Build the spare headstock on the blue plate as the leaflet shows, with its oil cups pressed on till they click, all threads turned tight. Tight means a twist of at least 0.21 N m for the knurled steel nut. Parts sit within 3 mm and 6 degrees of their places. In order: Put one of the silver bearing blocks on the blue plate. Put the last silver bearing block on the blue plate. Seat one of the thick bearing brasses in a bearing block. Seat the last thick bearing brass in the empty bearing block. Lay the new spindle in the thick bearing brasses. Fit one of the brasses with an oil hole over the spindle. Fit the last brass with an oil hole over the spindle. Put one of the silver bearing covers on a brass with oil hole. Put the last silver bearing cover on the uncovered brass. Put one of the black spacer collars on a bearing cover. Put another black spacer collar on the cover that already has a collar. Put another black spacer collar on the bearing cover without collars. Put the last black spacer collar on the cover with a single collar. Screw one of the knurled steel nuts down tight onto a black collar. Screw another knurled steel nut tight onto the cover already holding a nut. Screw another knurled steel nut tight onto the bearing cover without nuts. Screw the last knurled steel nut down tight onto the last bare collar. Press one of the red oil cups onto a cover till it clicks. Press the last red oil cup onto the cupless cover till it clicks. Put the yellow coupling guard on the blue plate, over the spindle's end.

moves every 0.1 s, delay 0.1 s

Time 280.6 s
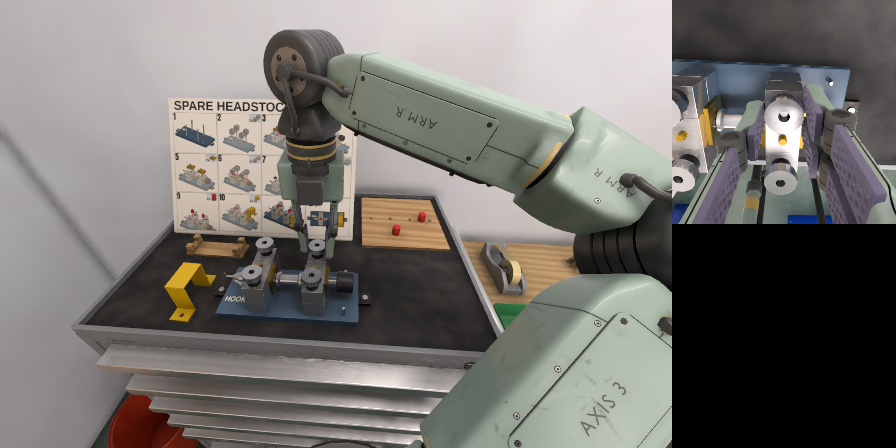C537 R492570331500600500599500488028e567535288

R499500500500553500500e499498499
R499500500500554500500e499499500
R500500500500554500500e500500500
R500500500500553500500e500502501
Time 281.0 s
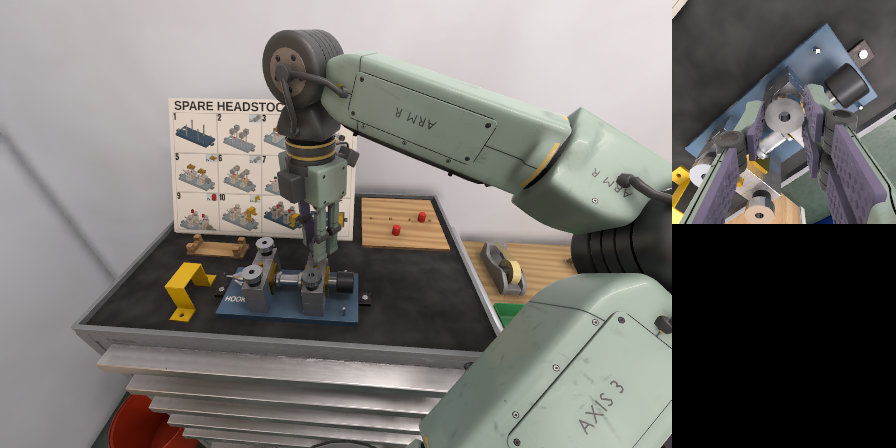C537 R492570331500600500563500422029e567535288

R500500500500543500500e499497498
R499500500500531500500
R500500500500521500500
R500500500500513500500
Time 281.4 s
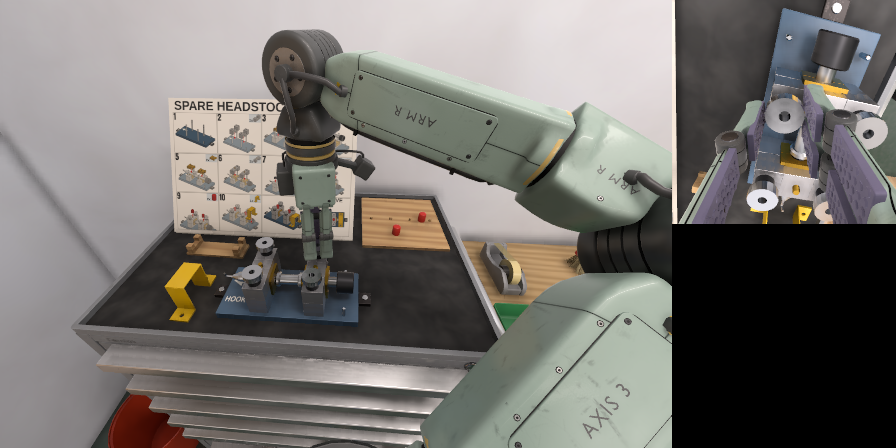C537 R492570331500600500516500401028e567534287

R500500500500507500500
hold
hold
R500500500500505501500
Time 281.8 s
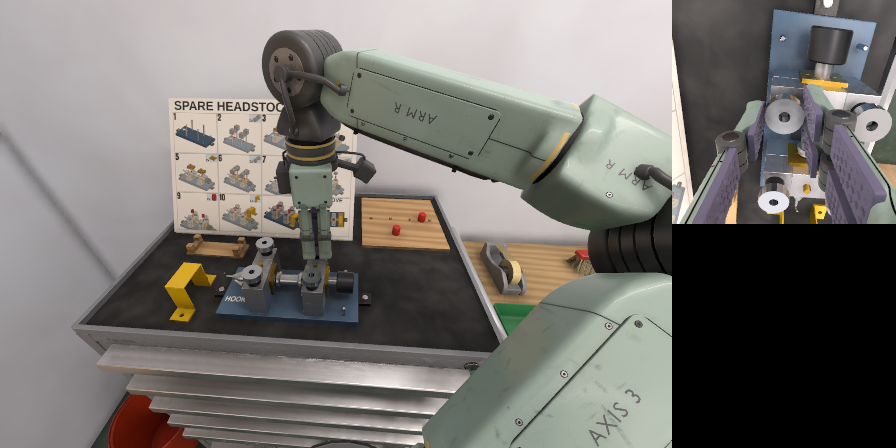C537 R492570332501600500504500400028e566531285

R500500500500508501500
R499500500500506500500
hold
hold
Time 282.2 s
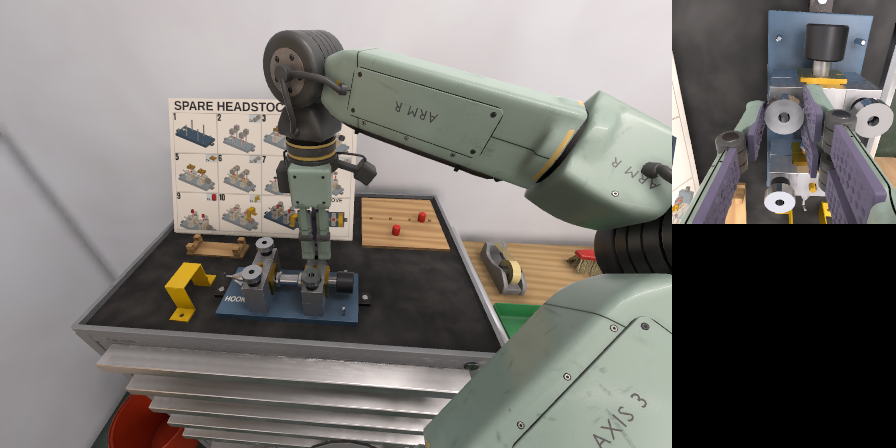C537 R492570332500600500497500400028e566530284

R499500500500501500510
R499500500500501500507
R500500500
hold
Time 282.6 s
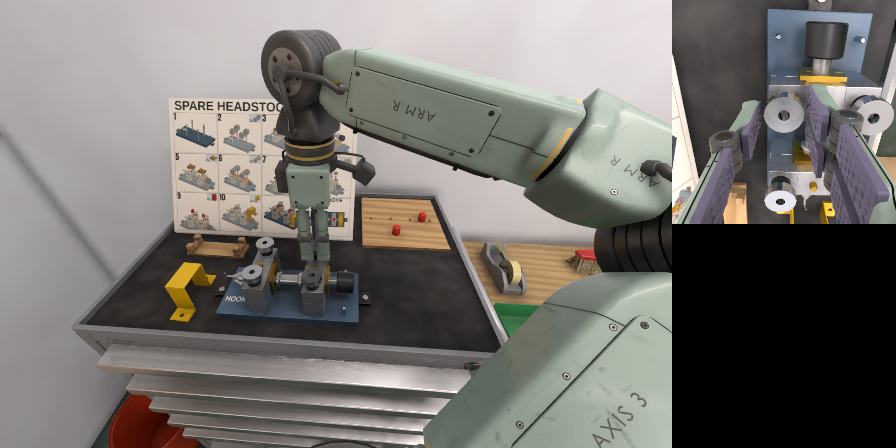C537 R492570331500600500496500400035e566530284

R501496500
R501490501
R506486505500499500500
R515484512
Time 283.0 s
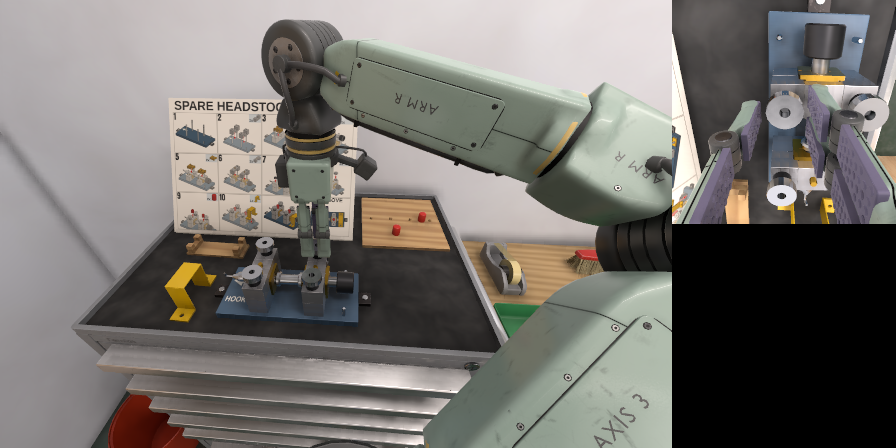C537 R493567332500600500496500400035e566529284

R525489520500498500496e505508502
R535498528500497500500e509515504
R541508532500497500500e511519504
R542514533500497500500
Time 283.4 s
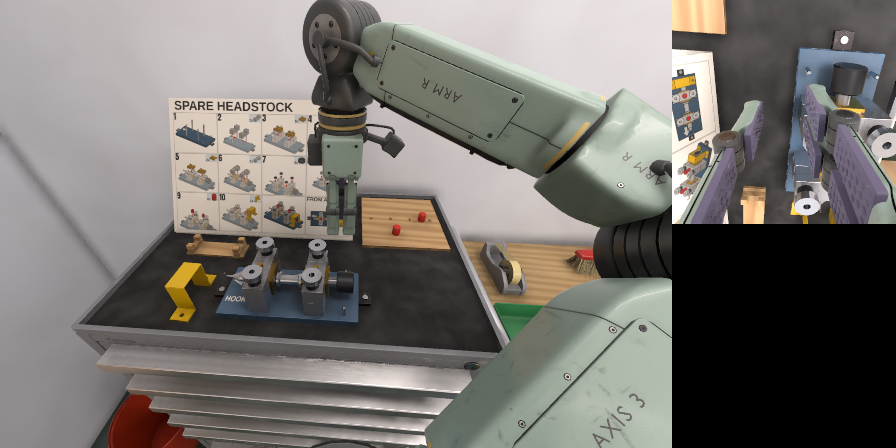C537 R504564341500600500500500400031e567532284

R541517533500497500500
R542517534501497499500
R540517532501497499500
R540518532501497499500
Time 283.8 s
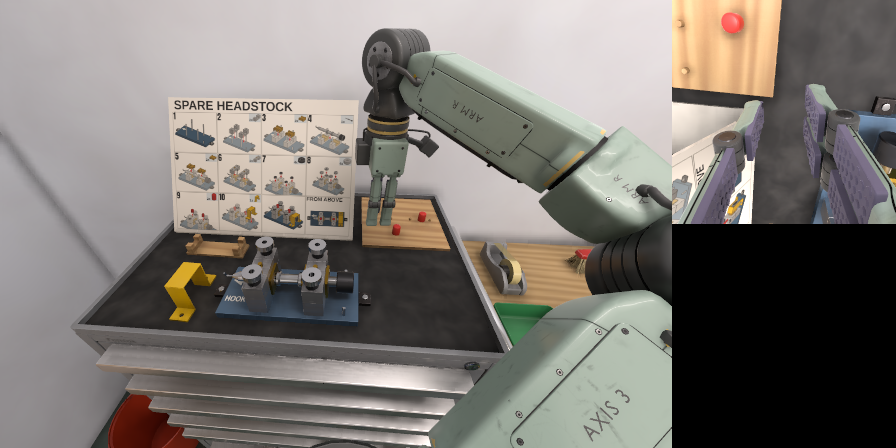C537 R522571356499600500504500400031e571540286

R533517527501497499500
R525516520
R515514512
R506511505
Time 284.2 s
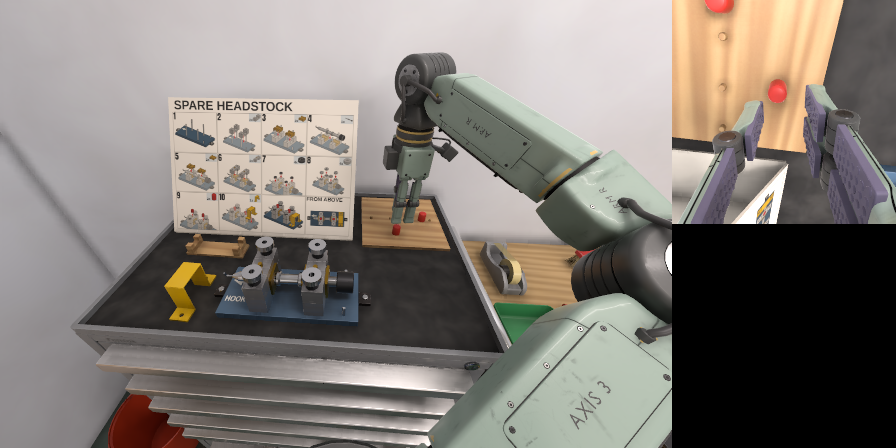C537 R535578366500600500507500400031e573546289

R502506502
hold
hold
hold
R500505500
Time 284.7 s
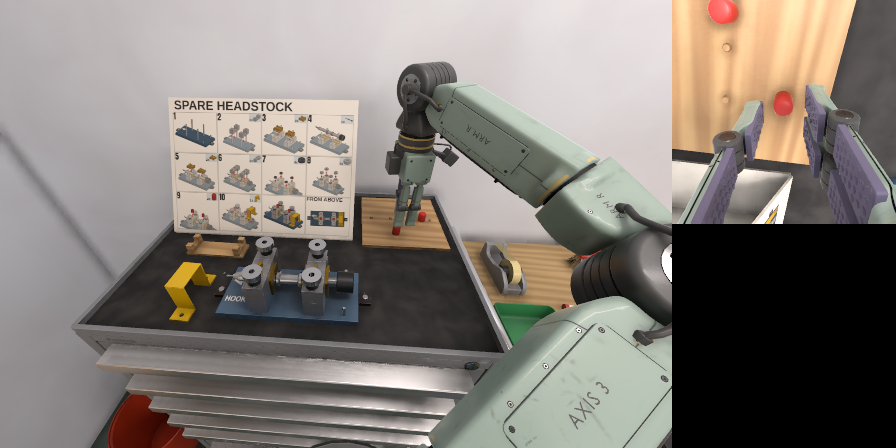C537 R536580366500600500507500400031e574547289

R500511501
R500515501
R500517500
R500513500500499500500
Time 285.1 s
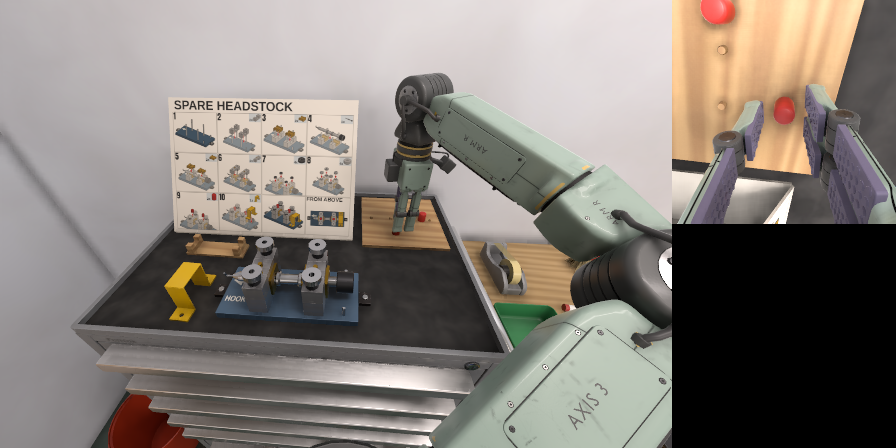C537 R536585367500600500507500400031e574549289

R500508500
hold
hold
R501500500500500500477
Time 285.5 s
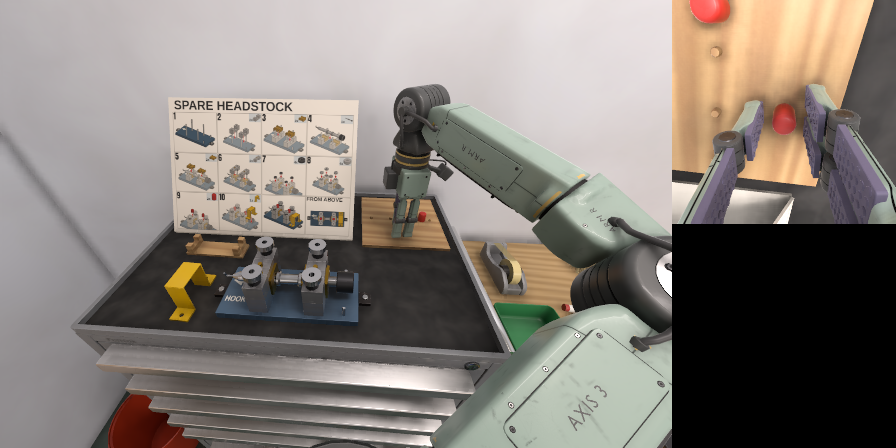C537 R536588367500600500508500400031e575551289

hold
R500500500
Re501504502
hold
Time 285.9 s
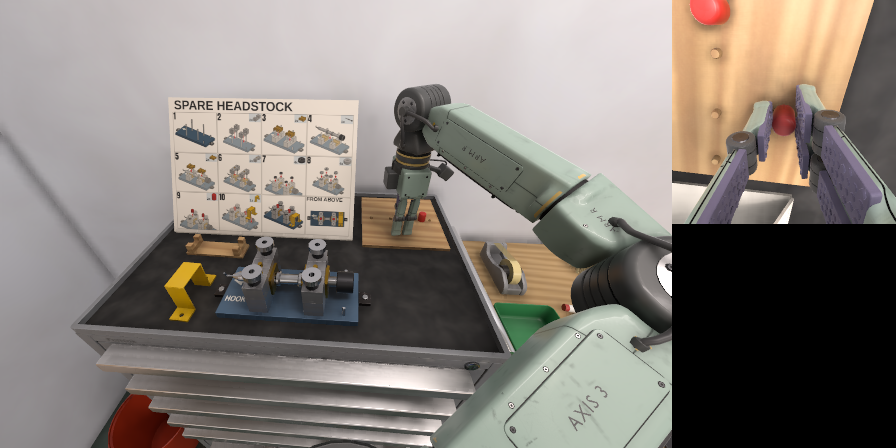C537 R536588367500600500508500400017e575551289

hold
hold
hold
R499495499500499500500
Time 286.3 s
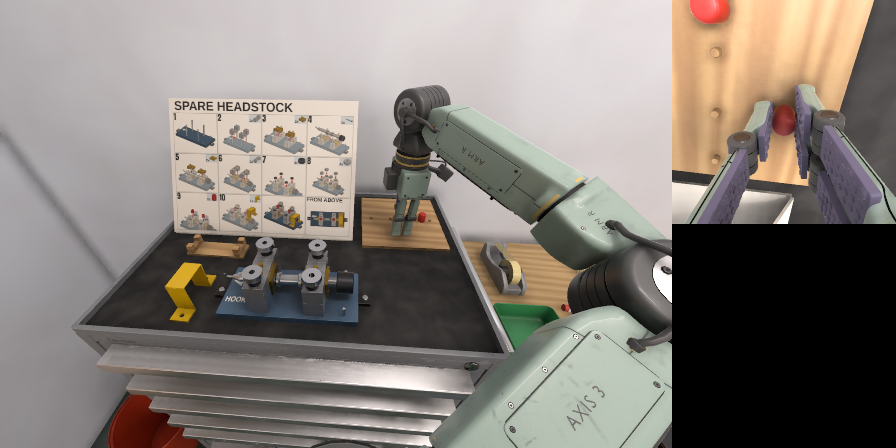C537 R536588367500600500508500400016e576552289

R496490496500497500500
R488484489500491500500
R481482482500485500500
R473480474499480500500
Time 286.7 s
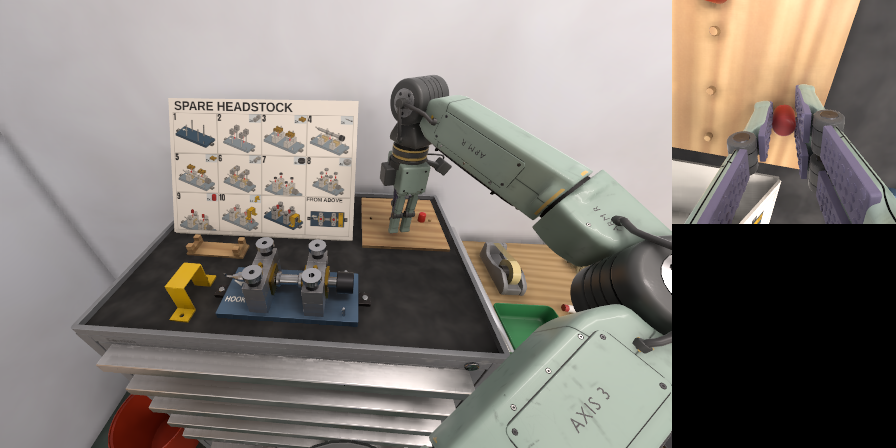C537 R533584364500600501517500401016e575550289

R468479469499476500500
R466478468499473500500
R466478468499473501500
R466479468499474501500e494483495
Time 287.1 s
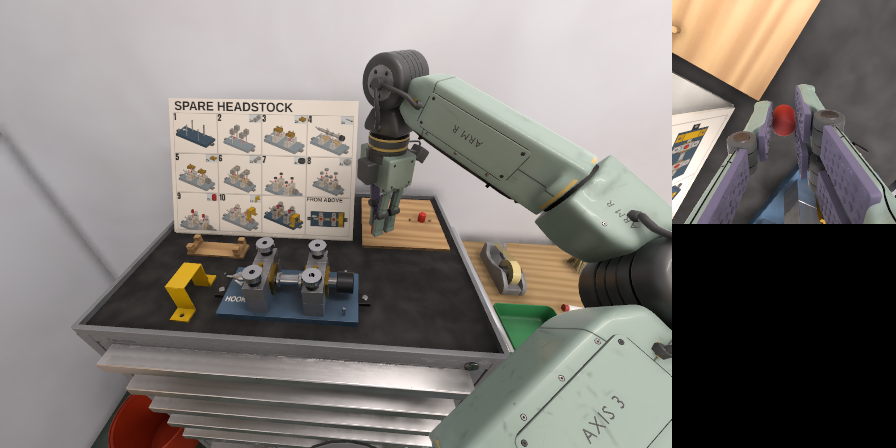C537 R519574351501600501551500414016e575547287

R466479467499474500500e492481496
R465479467499473500500e491487503
R465481468499473501500
R468486470499475501500
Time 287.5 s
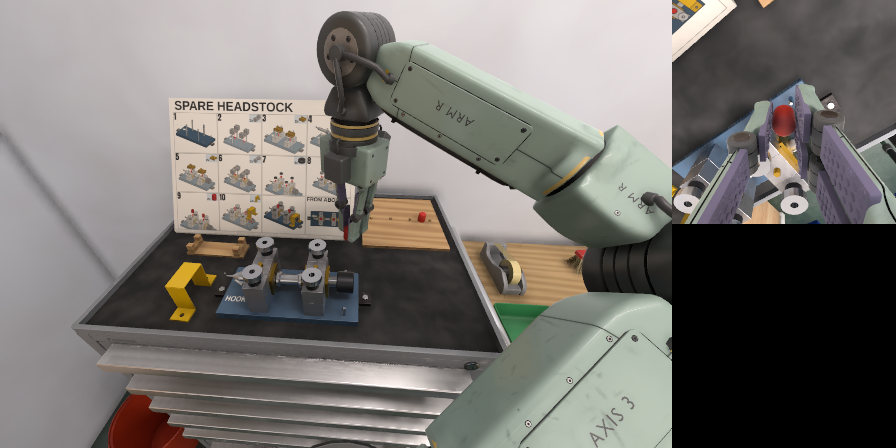C537 R505565337501600501580500440016e572540287

R470491472499477501500
R477499478499482500500
R484505485499488500500
R492507493499493501500
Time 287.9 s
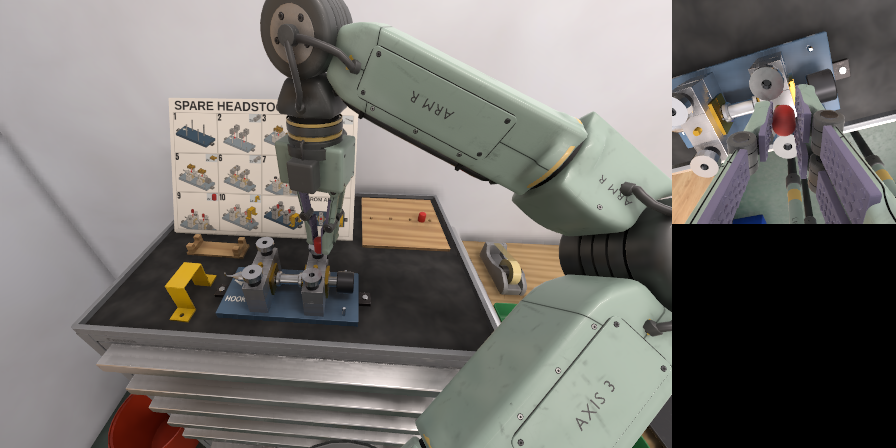C537 R494563326501600501594499467016e568539291

R497506497
R499504499
hold
hold
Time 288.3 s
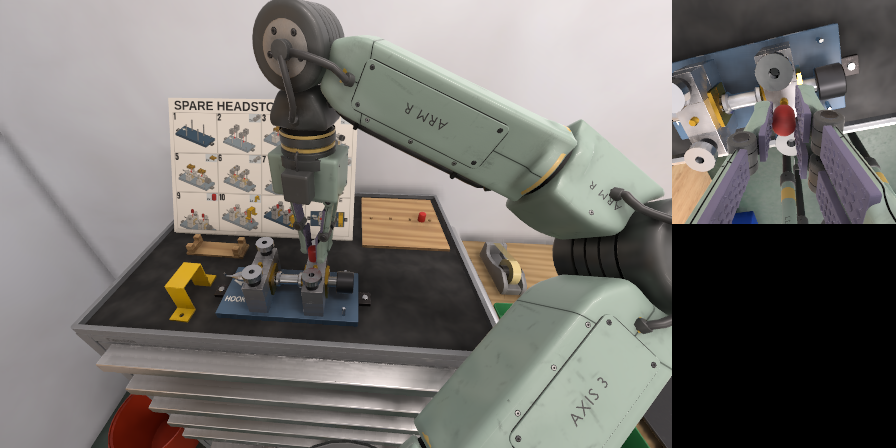C537 R492565324500600500596500471016e568540292

R500504501
R500509502
R500511501
R501511500
R501509500
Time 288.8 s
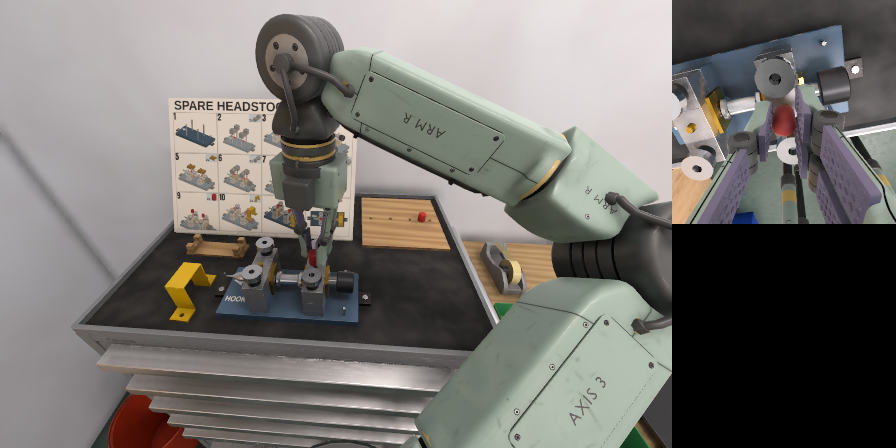C537 R492568325500600500596500471016e569542292

R500508500
R499508500
R500507501
R500507501
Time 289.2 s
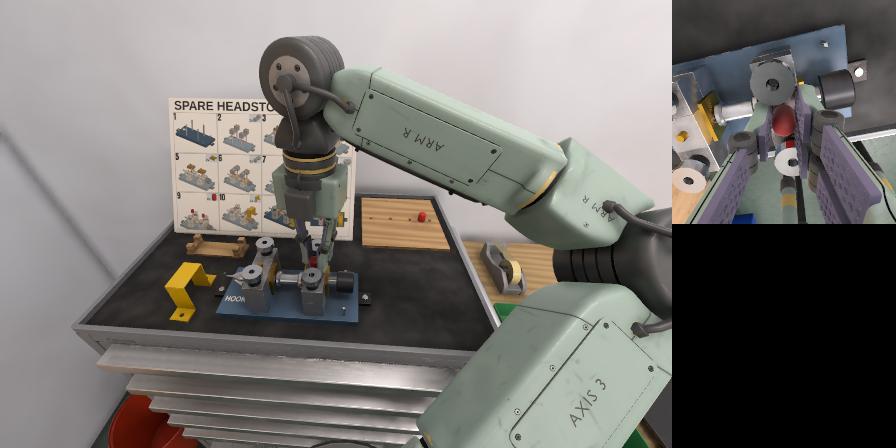C537 R492571325500600500596500471016e570543292

R500509501
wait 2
R499506501
R499503501
R500500501e499502503
